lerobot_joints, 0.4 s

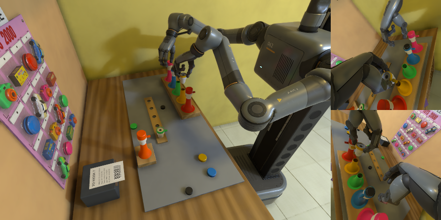R joints 23 67 -2 115 86 -80 -9, 551 -293 189, 1 1 -100, 71 70 1, 42, tips 17 18 124, 26 76 124, 6 76 125, -13 40 67. L joints 65 21 -53 112 42 -92 56, 501 -133 195, 0 -1 -100, -86 52 0, 25, tips 16 -26 123, 25 -68 124, 6 -67 125, -13 -42 57. Torso joints 622. Base. Camera 702 615 626, -10 -75 -65, -99 16 -3
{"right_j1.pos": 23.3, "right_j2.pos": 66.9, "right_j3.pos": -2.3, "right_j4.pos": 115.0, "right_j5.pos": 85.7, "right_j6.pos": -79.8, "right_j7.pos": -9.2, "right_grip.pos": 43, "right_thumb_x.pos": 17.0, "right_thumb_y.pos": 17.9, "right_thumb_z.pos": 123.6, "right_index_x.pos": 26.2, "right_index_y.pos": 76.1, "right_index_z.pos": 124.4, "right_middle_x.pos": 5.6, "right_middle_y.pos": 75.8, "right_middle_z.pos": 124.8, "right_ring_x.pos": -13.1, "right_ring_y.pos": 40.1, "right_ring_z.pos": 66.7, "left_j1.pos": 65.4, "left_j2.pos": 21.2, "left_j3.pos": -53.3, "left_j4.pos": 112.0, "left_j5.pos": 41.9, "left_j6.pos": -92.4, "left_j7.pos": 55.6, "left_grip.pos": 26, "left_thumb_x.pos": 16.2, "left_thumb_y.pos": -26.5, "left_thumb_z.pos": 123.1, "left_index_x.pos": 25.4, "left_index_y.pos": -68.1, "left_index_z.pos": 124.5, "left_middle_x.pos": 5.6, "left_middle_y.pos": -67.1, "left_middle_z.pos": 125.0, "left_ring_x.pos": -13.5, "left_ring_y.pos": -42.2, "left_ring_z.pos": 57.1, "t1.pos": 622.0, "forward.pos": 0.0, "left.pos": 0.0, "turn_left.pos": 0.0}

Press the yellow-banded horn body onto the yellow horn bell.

{"right_j1.pos": 23.2, "right_j2.pos": 66.9, "right_j3.pos": -2.2, "right_j4.pos": 115.0, "right_j5.pos": 85.7, "right_j6.pos": -79.8, "right_j7.pos": -9.3, "right_grip.pos": 43, "right_thumb_x.pos": 17.1, "right_thumb_y.pos": 18.1, "right_thumb_z.pos": 123.6, "right_index_x.pos": 25.8, "right_index_y.pos": 76.2, "right_index_z.pos": 124.4, "right_middle_x.pos": 5.6, "right_middle_y.pos": 75.9, "right_middle_z.pos": 124.7, "right_ring_x.pos": -13.3, "right_ring_y.pos": 40.0, "right_ring_z.pos": 66.1, "left_j1.pos": 64.2, "left_j2.pos": 21.9, "left_j3.pos": -55.9, "left_j4.pos": 111.6, "left_j5.pos": 41.0, "left_j6.pos": -90.6, "left_j7.pos": 56.7, "left_grip.pos": 10, "left_thumb_x.pos": 22.0, "left_thumb_y.pos": -65.1, "left_thumb_z.pos": 105.2, "left_index_x.pos": 23.5, "left_index_y.pos": -47.3, "left_index_z.pos": 117.4, "left_middle_x.pos": 5.6, "left_middle_y.pos": -45.3, "left_middle_z.pos": 115.6, "left_ring_x.pos": -13.3, "left_ring_y.pos": -41.5, "left_ring_z.pos": 57.6, "t1.pos": 621.9, "forward.pos": 0.0, "left.pos": 0.0, "turn_left.pos": 0.0}
